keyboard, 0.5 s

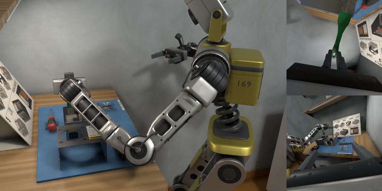R 99 404 1392, -77 7 -63, -63 4 77, 110. L -276 405 1066, -28 18 94, -96 -1 -28, 15. Base. Camera 612, 1 40 92, 100 -2 0

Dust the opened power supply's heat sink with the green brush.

L> a5 f11 w4 x15
